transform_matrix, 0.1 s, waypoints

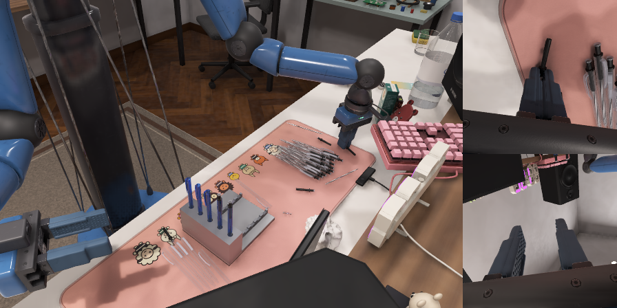R 465 -297 986, 50 87 0, -87 50 0, 40. L 536 402 767, -6 3 -100, -38 -93 -1, 4. Base. Camera 792 -404 1375, -50 58 -64, 76 65 1
right matrix: -0.004 -0.865 0.501 0.465 0.003 0.501 0.865 -0.297 -1.000 0.005 0.000 0.986; gripper: 0.040
left matrix: 0.924 -0.379 -0.059 0.536 -0.377 -0.926 0.031 0.402 -0.067 -0.006 -0.998 0.767; gripper: 0.004
base: 0.000 0.000 0.000

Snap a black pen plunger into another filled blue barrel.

right matrix: -0.013 -0.864 0.503 0.465 -0.006 0.503 0.864 -0.297 -1.000 0.009 -0.012 0.986
left matrix: 0.900 -0.435 -0.034 0.535 -0.435 -0.900 0.013 0.399 -0.036 0.003 -0.999 0.781; gripper: 0.000
